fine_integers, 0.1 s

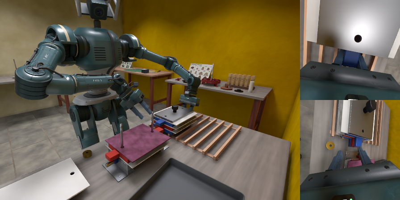R 394 -14 113, 50 41 -76, 77 20 61, 48. L 485 258 39, -3 -26 -96, -99 11 0, 32. Base. Camera 828 -519 406, -59 74 -31, 78 63 2
39380,-1436,11330,16028,22876,9879,4808,48510,25772,3924,19557,-21825,2653,3200,0,0,0

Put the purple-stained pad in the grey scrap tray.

37614,-1800,11479,13377,22344,11513,4808,48597,25733,3725,19670,-21739,2678,33,1,0,0
